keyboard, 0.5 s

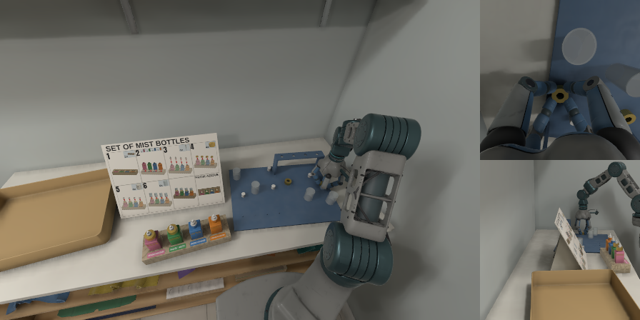R 381 692 559, 0 100 -1, -88 0 48, 25, tips 0 -22 157, 22 0 157, 0 22 157, -22 0 157. Base. Camera 719, 0 70 72, 100 0 0

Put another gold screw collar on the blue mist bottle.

> a11 r31 s4 q8 x16 thumb 0 2 -2 index -3 0 -2 middle 0 -3 -2 ring 3 0 -2
